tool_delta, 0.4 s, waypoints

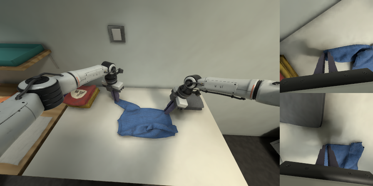R 171 553 376, -29 96 1, -6 0 -100, 11. L -165 555 477, 0 100 0, 90 0 -44, 12. Base. Head 3 46. Camera 570, 0 72 70, 100 0 0

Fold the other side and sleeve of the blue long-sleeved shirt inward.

R500506501500500500495 L500507502501499500494 B500500500
